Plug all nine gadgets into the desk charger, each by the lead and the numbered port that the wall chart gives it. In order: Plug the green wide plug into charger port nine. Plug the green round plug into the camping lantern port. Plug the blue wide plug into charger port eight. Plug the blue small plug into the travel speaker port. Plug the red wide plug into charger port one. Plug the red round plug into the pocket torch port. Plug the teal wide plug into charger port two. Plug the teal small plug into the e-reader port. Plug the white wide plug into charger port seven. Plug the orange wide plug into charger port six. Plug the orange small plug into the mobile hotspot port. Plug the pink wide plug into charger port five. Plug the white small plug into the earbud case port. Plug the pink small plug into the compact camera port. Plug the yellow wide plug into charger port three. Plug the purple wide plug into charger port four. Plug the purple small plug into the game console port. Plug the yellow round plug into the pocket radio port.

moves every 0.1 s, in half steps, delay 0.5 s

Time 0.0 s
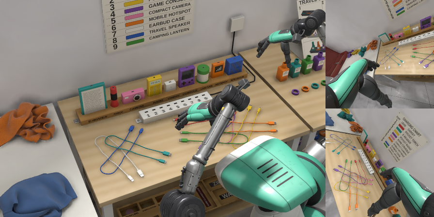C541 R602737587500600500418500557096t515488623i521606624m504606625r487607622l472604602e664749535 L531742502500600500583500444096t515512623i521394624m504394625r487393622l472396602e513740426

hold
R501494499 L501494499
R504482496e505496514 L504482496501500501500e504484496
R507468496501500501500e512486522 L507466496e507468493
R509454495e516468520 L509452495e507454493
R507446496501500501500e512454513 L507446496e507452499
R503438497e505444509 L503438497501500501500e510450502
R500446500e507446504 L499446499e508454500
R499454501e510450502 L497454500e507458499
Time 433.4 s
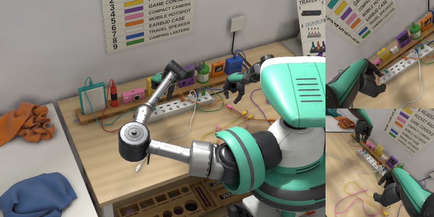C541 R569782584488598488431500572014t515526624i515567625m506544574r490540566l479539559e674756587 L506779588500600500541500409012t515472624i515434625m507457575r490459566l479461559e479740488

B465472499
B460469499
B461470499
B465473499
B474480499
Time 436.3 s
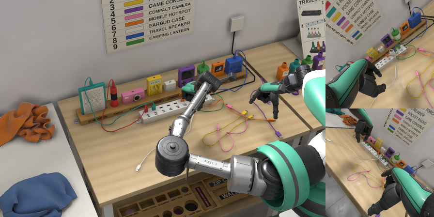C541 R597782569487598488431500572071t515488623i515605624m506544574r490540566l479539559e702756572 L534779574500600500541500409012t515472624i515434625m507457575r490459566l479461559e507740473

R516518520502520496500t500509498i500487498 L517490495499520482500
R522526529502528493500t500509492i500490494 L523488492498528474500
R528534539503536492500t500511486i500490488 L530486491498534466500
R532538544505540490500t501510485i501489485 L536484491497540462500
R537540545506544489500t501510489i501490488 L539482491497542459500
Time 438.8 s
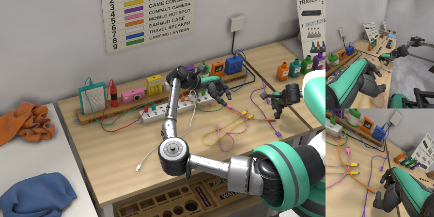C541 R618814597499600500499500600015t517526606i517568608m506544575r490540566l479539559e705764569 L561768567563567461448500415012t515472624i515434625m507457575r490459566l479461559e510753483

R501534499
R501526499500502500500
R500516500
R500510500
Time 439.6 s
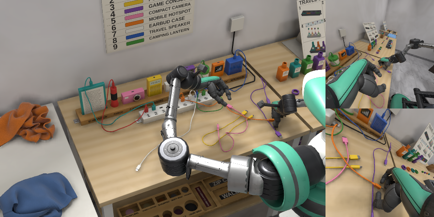C541 R620827596500600499508501600015t517526606i517568608m506544575r490540566l479539559e703769568 L561768567563567461448500415012t515472624i515434625m507457575r490459566l479461559e510752483

hold
R500502497t501504500i501496500
Ri501495500
R500502500t500502500
Rt500502500i500496500
Rt500503500i500496501
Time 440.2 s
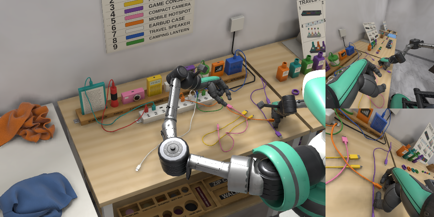C541 R619827597499600500508500600014t517526606i517567607m506544575r490540566l479539559e703770568 L561768567563567461448500415012t515472624i515434625m507457575r490459566l479461559e510752483

Rt500503500i500496501
Rt500503500i500496500
Rt500503500i500495500
Rt500503500i500495500
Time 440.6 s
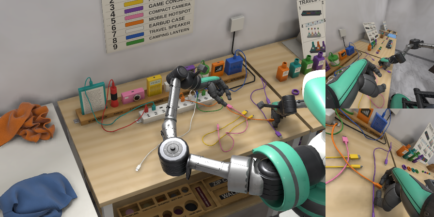C541 R619827596499600500508500600007t517530606i518561607m506544575r490540566l479539559e703770568 L561768567563567461448500415012t515472624i515434625m507457575r490459566l479461559e510753483

Rt500499500i500501500
R500500497t501502498i501498498m500500499
R500498497t501506497i501495497m500500497r500500497l500500498e500492503
R501490499t501508496i501492496
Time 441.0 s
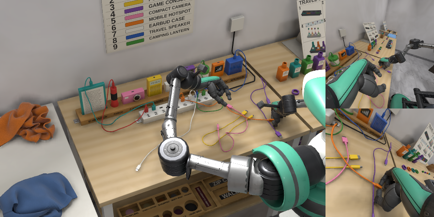C541 R619827597499600500508500600002t517534606i518557608m506544575r490540566l479539559e703770568 L561768567563567461448500415012t515472624i515434625m507457575r490459566l479461559e510752483

R500482500m500500497r500500497l501500497
R500472500t501509496i502492496m500500497r500500497 L504498499500494500500
R500462500m500500497l501501498 L508498500500488500500
R499452499m500500497r500500497l500500498 L513496499500476500500
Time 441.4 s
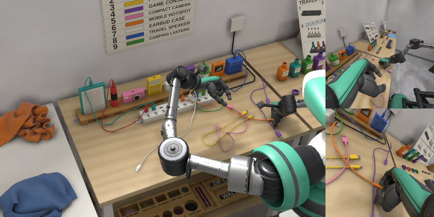C541 R619827597499600500508500600000t517535606i519556607m506544575r490540566l479539559e703770568 L561768567563567461448500415012t515472624i515434625m507457575r490459566l479461559e510753483

R494448497498496504500i500491495m500500497l500500498 L518492499500466500500e485488454
R486448494497492508500m500500497r500501497l500500498 L524490499500456500500e482482437
R478450494497488514500 L528488498500448500500
R465456489495482521500m500500497r500501498l500501498 L533488497500444500500
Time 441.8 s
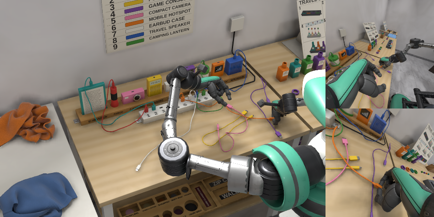C541 R619824596499600499508501600000t518536605i519554607m506544571r490540562l479540556e703768568 L561768567564567462449500414012t515472624i515434625m507457575r490459566l479461559e510752483

R457464486492476527500 L533488497500444500500
R452468484492474529500e520492495 L534488498500446500500
R451470485493474531500m500501499r500501499l500501499 L535488500500446500500
R451470485493474531500 L535488500500446500500
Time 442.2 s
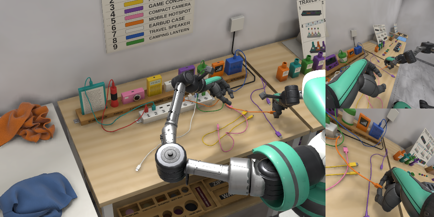C541 R618814596497600498505502600000t517536606i519554608m506544567r490540559l479540553e704765569 L565767568571567477469500405012t515472624i515434625m507457575r490459566l479461559e507750474

R451470485492472532500 L535488500501446499500
R451470485492472532500r500502499 L531496504501450499500
R450470487492474532500 L526506511501458499500
R448470485492474532500 L515522519500472500500e504496537
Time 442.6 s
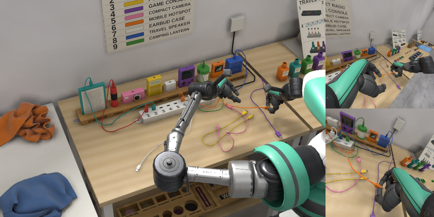C541 R609806593481598492490506599000t517536606i519554608m506544564r490541557l478541552e707763568 L572764569574567505507499400012t515472624i515434625m507457575r490459566l479461559e505746464

R448472485493474531500 L509534524500482500500
R452474487493476528500 L503540524
R459478489493478525500 L502542523
R469484490496484520500 L499532517
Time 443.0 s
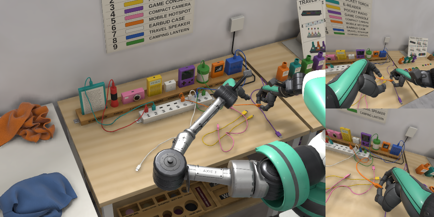C541 R598800589463591482470507595000t518536606i519554608m506545563r490542556l478542551e709764567 L578763570567567531542500409012t515472624i515434625m507457575r490459566l479461559e506743464

R480488494497490514500 L500522511
Re499496501 L500510506
R497498500
hold
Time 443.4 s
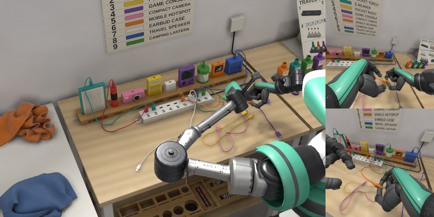C541 R588793586449581470452503588000t518536606i519554608m506545563r490543556l478542551e708766567 L581769574562567541555500416012t515472624i515434625m507457575r490459566l479461559e506744471

hold
hold
hold
R501500499
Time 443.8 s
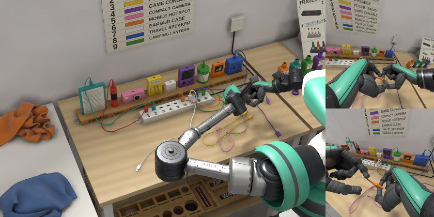C541 R583791585444574463445500583000t518536606i519554608m506545563r490543556l478542551e707767567 L581774577562567541555500416012t515472624i515434625m507457575r490459566l479461559e507746473

hold
R501500499
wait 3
B503502497
B509505490
B517509482
B524512474
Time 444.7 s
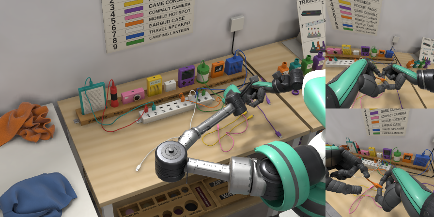C541 R583791585444574463445500584000t518536606i519554608m506545563r490543556l478542551e707767567 L581774577562567541555500416012t515472624i515434625m507457575r490459566l479461559e507746473

B530515468
B535517463
B539518460
B540519458
B540519458
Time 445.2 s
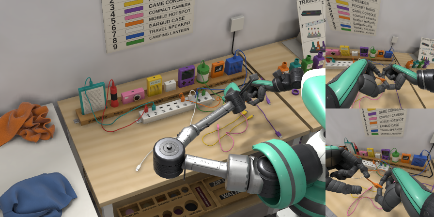C541 R583790588443574465447500585000t518536606i519554608m506545563r490543556l478542551e706767568 L581773580563567539553500415012t515472624i515434625m507457575r490459566l479461559e504746479

L500500500 B539519459
B536517462
B531516467
B525513473
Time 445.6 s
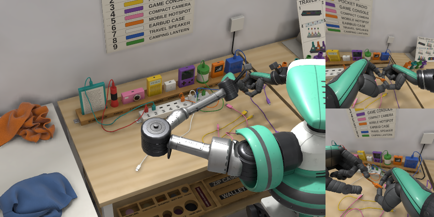C541 R584790603440574471456500590000t518536606i519554608m506545563r490543556l478542551e705767570 L581774596567567533544500410012t515472624i515434625m507457575r490459566l479461559e495746502

B518509480
B510505489
hold
hold
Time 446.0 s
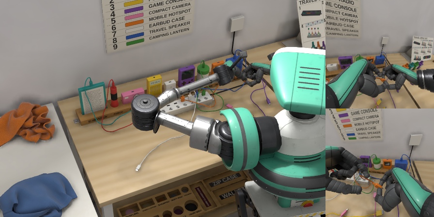C541 R587791620437574477467500594000t518536606i519554608m506545563r490543556l478542551e704767573 L583774613570567525533500406012t515472624i515434625m507457575r490459566l479461559e487746529

hold
hold
hold
Rt501507497i502491494 L503502506499498499500
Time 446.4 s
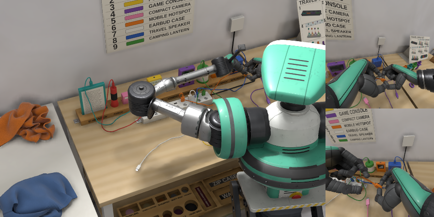C541 R589791628436574481472501596000t518536606i519554608m506545563r490543556l478542551e703767575 L585774622571567520528500404012t515472624i515434625m507457575r490459566l479461559e484746544

L507502510497496500500
L511506517496492498500
L513510523493490498500
L510518523492490497500
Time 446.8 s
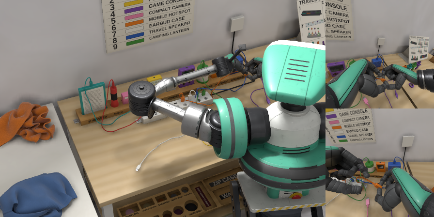C541 R590791628436574481472500596000t518536606i519554608m506545563r490543556l478542551e703767575 L585774621571567521528500404012t515472624i515434625m507457575r490459566l479461559e484746544

L506522519494492497500
L501528510
L500528503499498499500
L503524500
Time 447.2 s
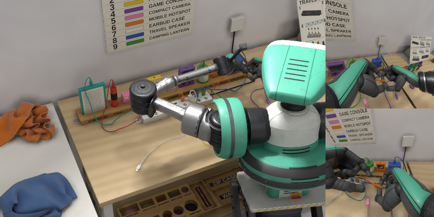C541 R589791628436574481472500596000t518536606i520554607m506545563r490543556l478542551e703767575 L586774623571567521530498405012t515472624i515434625m507457575r490459566l479461559e485746546

L506520500
L506514500
L506508500
L503504500
